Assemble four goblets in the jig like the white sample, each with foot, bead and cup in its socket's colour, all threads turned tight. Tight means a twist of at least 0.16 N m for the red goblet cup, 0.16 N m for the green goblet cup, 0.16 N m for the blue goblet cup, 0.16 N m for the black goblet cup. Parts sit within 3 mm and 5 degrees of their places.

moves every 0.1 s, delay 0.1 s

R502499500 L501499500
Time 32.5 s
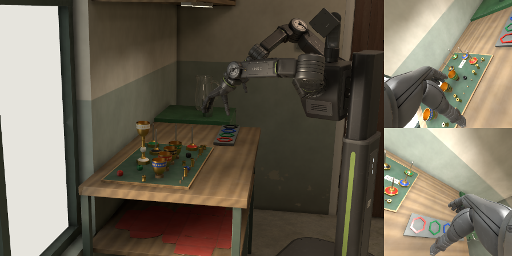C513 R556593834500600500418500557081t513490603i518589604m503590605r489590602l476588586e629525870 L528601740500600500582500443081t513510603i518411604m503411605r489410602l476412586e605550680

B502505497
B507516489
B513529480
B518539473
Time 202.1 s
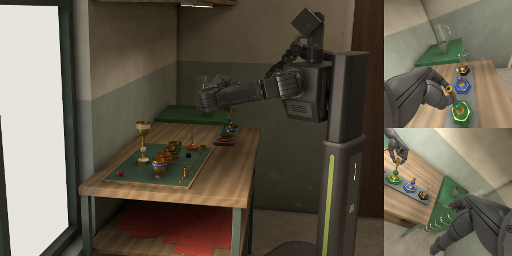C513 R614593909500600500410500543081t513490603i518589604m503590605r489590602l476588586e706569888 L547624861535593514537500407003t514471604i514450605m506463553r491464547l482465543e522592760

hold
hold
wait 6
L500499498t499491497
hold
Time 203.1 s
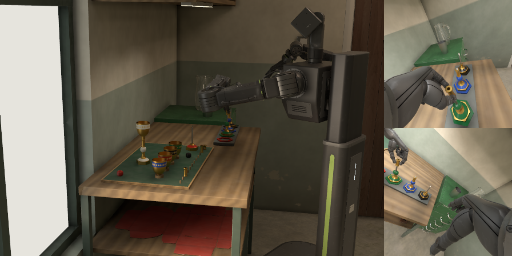C513 R614593909500600500410500543081t513490603i518589604m503590605r489590602l476588586e706569888 L547625861534593514537500407003t514471604i514450605m506463553r491464547l482465543e522592760

hold
L500506498
L500513498
L500521498
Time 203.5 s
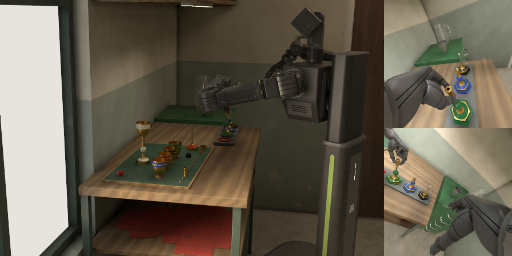C513 R614593909500600500410500543081t513490603i518589604m503590605r489590602l476588586e706569888 L547625861534593514537500407003t513471604i514450605m506463553r491464547l482465543e522592760

L500524499
L500521499
L500517499t501493498i500508498
L500510499t500498499i500503499
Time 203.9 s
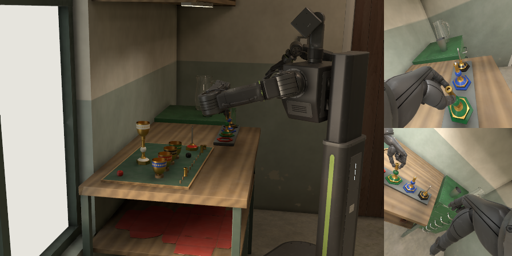C513 R614593909500600500410500543081t513490603i518589604m503590605r489590602l476588586e706569888 L547632861535593514537500407003t513471604i514450605m506463553r491464547l482465543e523596759

Lt500501500i500499500
L500502498t500501500
Lt500501500i501498500
Lt500502500i500497500
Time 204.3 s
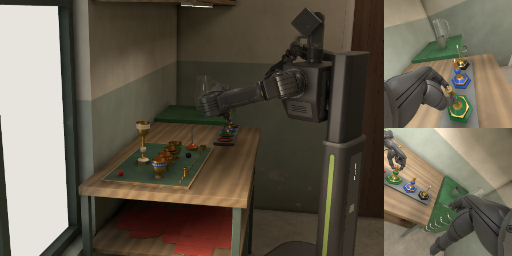C513 R614593909500600500410500543081t513490603i518589604m503590605r489590602l476588586e706569888 L547634861534593514537500407005t513473604i513449605m506463553r491464547l482465543e523597759

Lt500503500i500496500
Lt500504500m500500502r500500501l500500501
Lm500500505r500502503l500501503
L499495498t500503500i499499500r500502506l501502503
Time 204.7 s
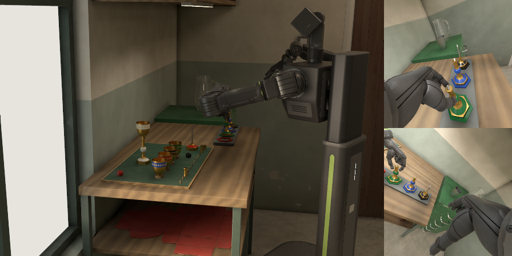C513 R614593909500600500410500543081t513490603i518589604m503590605r489590602l476588586e706569888 L547634861534593514537500407010t513476604i514444605m506463554r492464547l482465543e523597759

L496488497i499499500m500500505r500501504l501501504
L490480493i499499500m500501504l500500503
L484474488r500500502l500500503
L478474479500501500500t500506500i500494500m500500502l500501502
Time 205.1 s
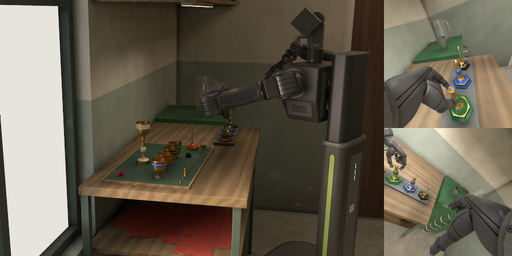C513 R614593909500600500410500543081t513490603i518589604m503590605r489590602l476588586e706569888 L546632860534593514537500407013t512479604i513443605m506463560r492465552l482467547e523596758

L472480468500502500500t500512500i500488500r500500502l500500501e492484467
L466488457500503500500t500516500i500484500l500500501
L461492450500504500500t500516500i500484500r500500501
L459494446500505500500i500490500r500501501
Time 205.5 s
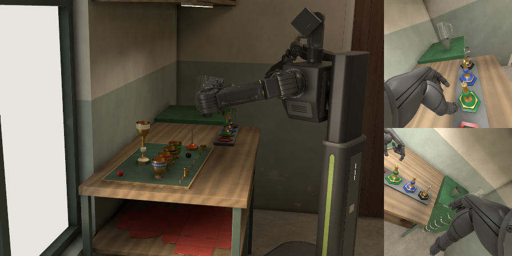C513 R614593909500600500410500543081t513490603i518589604m503590605r489590602l476588586e706569888 L537625852534593513536500407030t512489604i513431605m506463562r492466555l482467549e520591750

L458495444500505500500
L457495443499505500500
L457495443499505500500
L457495443499505500500
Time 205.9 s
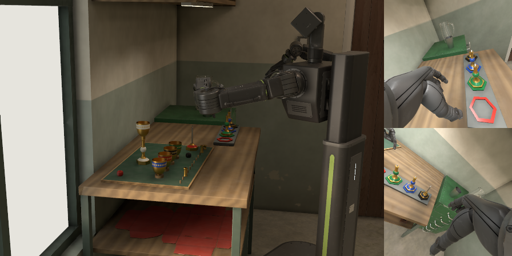C513 R614593909500600500410500543081t513490603i518589604m503590605r489590602l476588586e706569888 L524624835535593512531501405045t512500604i513422605m506463562r492466555l482467550e520589733

L458495443500505501500
L458496443500505501500
L459497444500505501500e509492471
L462500448499505500500e508493477
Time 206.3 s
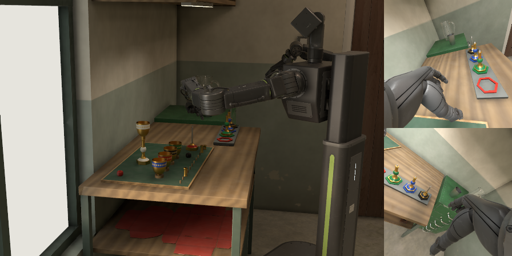C513 R614593909500600500410500543081t513490603i518589604m503590605r489590602l476588586e706569888 L510622818535593510526501403045t512500604i513422605m506463562r492466556l482467550e523587720

L466503455500504500500e506494483
L473506463
L479507471500502500500
L486505480
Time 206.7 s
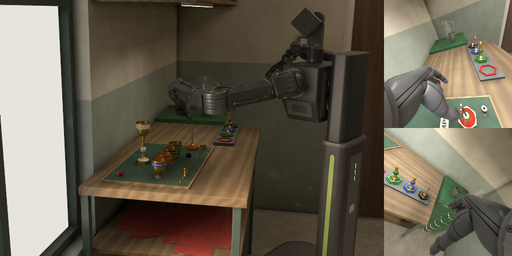C513 R614593909500600500410500543081t513490603i518589604m503590605r489590602l476588586e706569888 L500623804535593508522501402045t512500604i513422605m506463562r492466556l482467550e526585713

L492503488
hold
hold
hold
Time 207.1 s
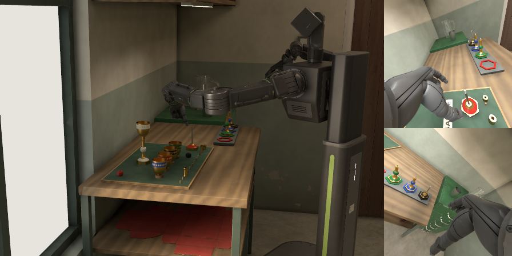C513 R614593909500600500410500543081t513490603i518589604m503590605r489590602l476588586e706569888 L495624798535593508521501402045t512500604i513422605m506463562r492466556l482467550e526585711

hold
hold
L501499500
L501499501
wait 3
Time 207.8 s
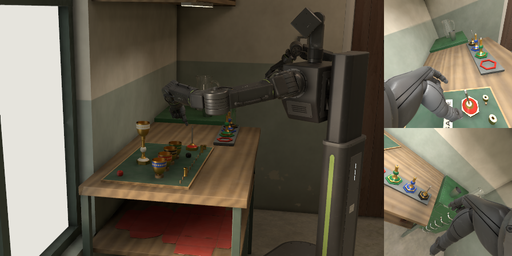C513 R614593909500600500410500543081t513490603i518589604m503590605r489590602l476588586e706569888 L495624798535593508521500402045t512500604i513422605m506463562r492466556l482467550e526585711

L501500499
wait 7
L504506500
L507515501
L511527502
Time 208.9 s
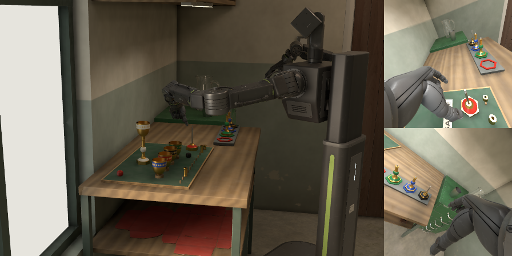C513 R614593909500600500410500543081t513490603i518589604m503590605r489590602l476588586e706569888 L495625798535593508521500402045t512500604i513422605m506463562r492466556l482467550e526585711

L514537502
L516545502
L516549502
L514547502
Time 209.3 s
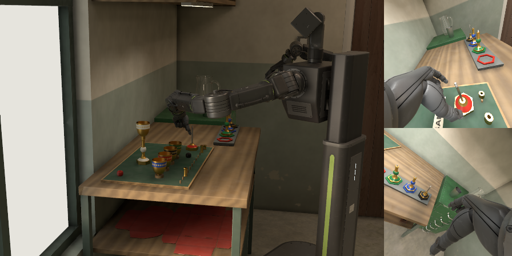C513 R614593909500600500410500543081t513490603i518589604m503590605r489590602l476588586e706569888 L499635799535593508521500402045t512500604i513422605m506463562r492466556l482467550e527588711

L512542502
L508533501
L505525500t500498500i500501500
L502517500i500502500
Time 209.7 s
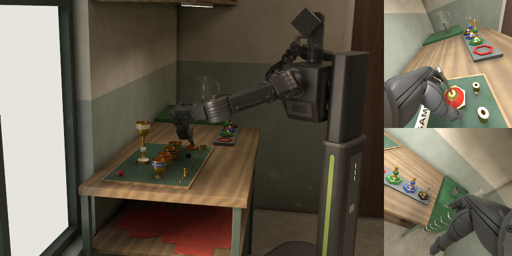C513 R614593909500600500410500543081t513490603i518589604m503590605r489590602l476588586e706569888 L503650799536593508521500402045t512500604i513422605m506463562r492466556l482467550e528593711

L501511500
L501505500
hold
hold
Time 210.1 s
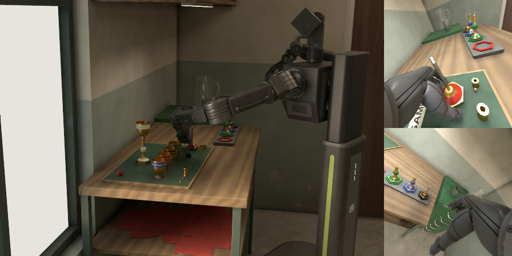C513 R614593909500600500410500543081t513490603i518589604m503590605r489590602l476588586e706569888 L503654800535593508521500402043t512498604i513423605m506463562r492466556l482467550e528595712

Lt500496500i500503500
Lt500494500i500505500
Li500505500
Lt500495500i500505500
Lt500496500i500505500
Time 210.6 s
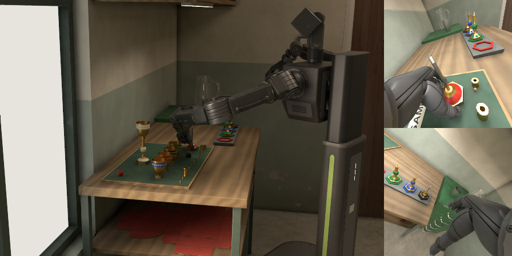C513 R614593909500600500410500543081t513490603i518589604m503590605r489590602l476588586e706569888 L503654800535593508521500402035t512493604i513428605m506463562r492466556l482467550e528595712

Lt500500501i500505500
Lt501493500i501508500r500500499
Lt501483498i501516498m500500498r500500498l501500498
Lt502475496i502522496m500500497r500500497
hold
Lt501475495i502524495m500500497r500500498l501500498
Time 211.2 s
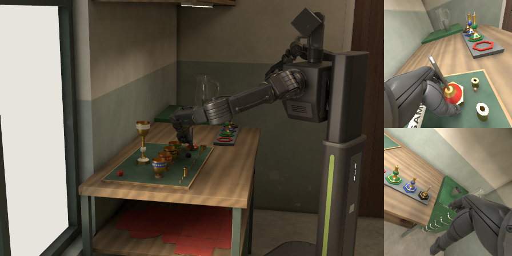C513 R614593909500600500410500543081t513490603i518589604m503590605r489590602l476588586e706569888 L503654799535593508521500402031t513491604i512432605m506463560r492467553l482467548e528595712

Lr500500498
Lm500500497r500500498l500500498
hold
Lm500500498r500500498l500500498
L501495499m500500498r500500498
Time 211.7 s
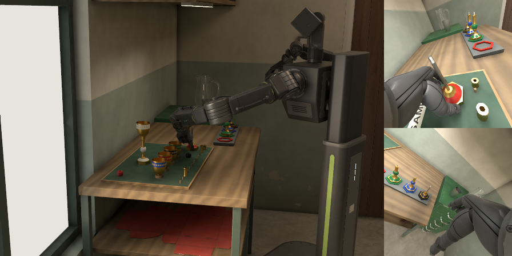C513 R614593909500600500410500543081t513490603i518589604m503590605r489590602l476588586e706569888 L503654800535593508521500402030t512490604i511432605m506463556r492467551l482467546e528595712

L501487500
L504477503e498489498
L509468509500502500500i504524495m500499498r500499499l500499499
L517463518500504501500
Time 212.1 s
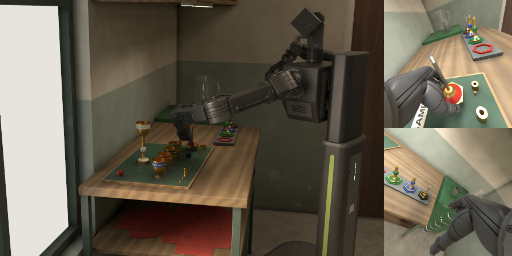C513 R614593909500600500410500543081t513490603i518589604m503590605r489590602l476588586e706569888 L504650800535593508521500402030t512490604i511432605m506463554r492467549l482467544e528593712

L527463528500508500500
L536468538500511500500
L542478544500513500500r500499499l500499499
L545487548500515500500
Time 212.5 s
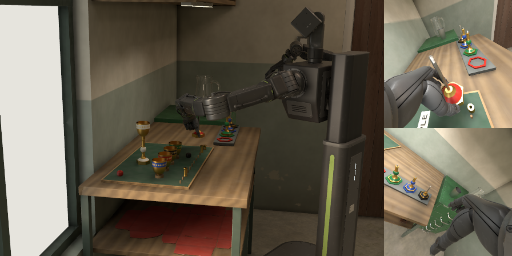C513 R614593909500600500410500543081t513490603i518589604m503590605r489590602l476588586e706569888 L512639809535593505512500401031t512490604i513432605m506462552r492466548l482466544e526591714

L547494550500515500500e488509545
L547500550500515500500e490510548
L545507548500514500500r499499499e493512550
L541514543500513500500e497514547
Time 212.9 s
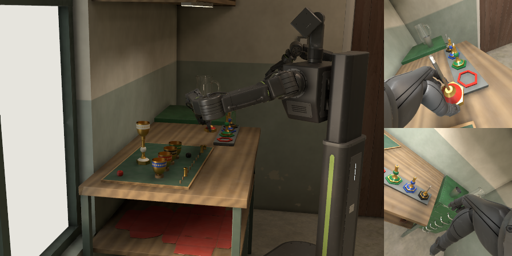C513 R614593909500600500410500543081t513490603i518589604m503590605r489590602l476588586e706569888 L526638825536593498496500400031t512490604i513432605m506462552r492465547l482465543e523594727

L535519536501511500500
L528520529501508500500
L521518521
L514513514
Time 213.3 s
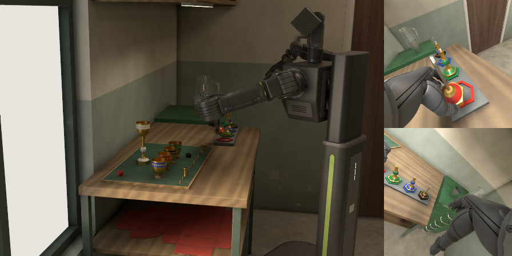C513 R614593909500600500410500543081t513490603i518589604m503590605r489590602l476588586e706569888 L537644836535593494484500401031t512490604i513432605m506462552r491464547l482465543e522598741

L508507507
hold
hold
hold
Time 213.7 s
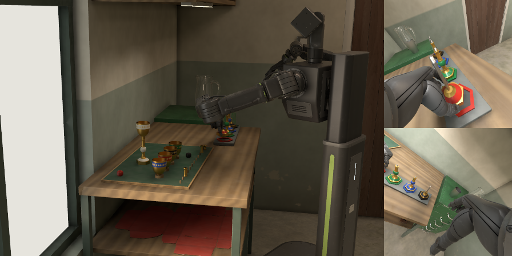C513 R614593909500600500410500543081t513490603i518589604m503590605r489590602l476588586e706569888 L540646839535593494483500401031t512490604i513432605m506462552r491464547l482465543e523600745

hold
hold
L500499498t503476495
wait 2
L500499499500501500500
hold
L500499499
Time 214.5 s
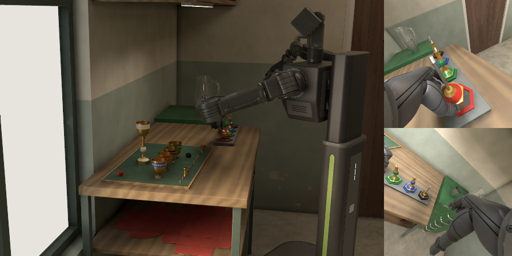C513 R614593909500600500410500543081t513490603i518589604m503590605r489590602l476588586e706569888 L540646839535593494483500401031t512490604i513432605m506462552r491464547l482465543e523600745

hold
hold
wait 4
L505503498500499500500
L508507498
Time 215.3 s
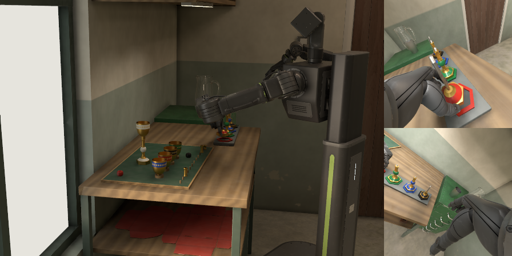C513 R614593909500600500410500543081t513490603i518589604m503590605r489590602l476588586e706569888 L540646839535593494482500402031t512490604i513432605m506462552r491464547l482465543e523600745

L510510498
L508510498
L505508498
L503506499
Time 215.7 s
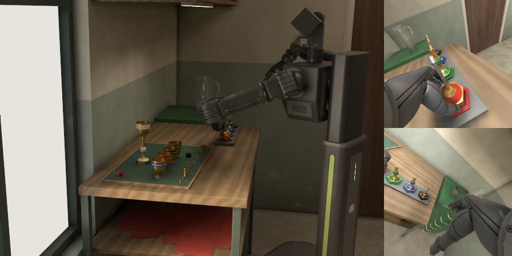C513 R614593909500600500410500543081t513490603i518589604m503590605r489590602l476588586e706569888 L542649838535593494483500401031t512490604i513432605m506462552r491464547l482465543e523602745

L501504499
L501503499
L500502499
L500502499
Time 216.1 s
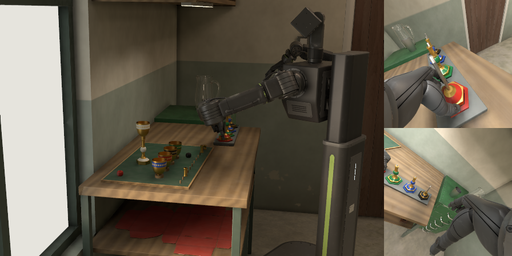C513 R614593909500600500410500543081t513490603i518589604m503590605r489590602l476588586e706569888 L543651838535593494483500401031t512490604i513432605m506462552r491464547l482465543e524603745

hold
hold
Lt503476495i501524495
hold
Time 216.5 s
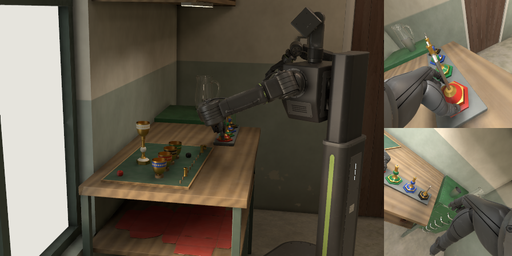C513 R614593909500600500410500543081t513490603i518589604m503590605r489590602l476588586e706569888 L543652838535593494483500401031t513490604i513432605m506462552r491464547l482465543e524603745

hold
L500500499t501487499i501512499
Lt499500500i501500500
Lt499501500i501499500
